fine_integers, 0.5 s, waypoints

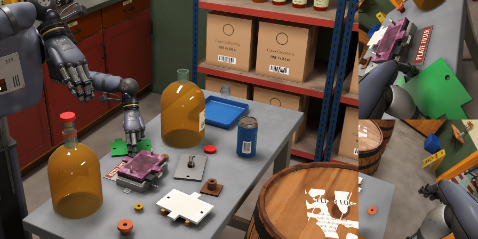R 494 34 459, 0 0 -100, 100 0 0, 96, tips 15 -12 123, 21 106 124, 4 106 125, -13 107 122, -28 104 102. L 218 399 13, 3 2 -100, -84 55 -1, 96, tips 14 12 123, 24 -106 124, 7 -107 125, -10 -43 56, -22 -41 51. Camera 1517 -562 987, -65 60 -47, 68 73 0
49379,3385,45900,-22211,-22210,7,9600,1493,-1202,12307,2112,10563,12425,394,10632,12533,-1256,10667,12163,-2815,10435,10224,21798,39892,1288,-14793,27369,14,9600,1422,1232,12256,2409,-10603,12404,660,-10701,12510,-1005,-4318,5564,-2193,-4148,5066

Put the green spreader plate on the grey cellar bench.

49395,3441,45891,-22215,-22204,9,9600,1492,-1200,12307,2112,10562,12425,393,10631,12533,-1256,10666,12164,-2816,10434,10224,21826,39893,2303,-14942,27302,63,9600,1424,1205,12278,2398,-10547,12396,664,-10443,12566,-1017,-4344,5553,-2134,-4106,5087
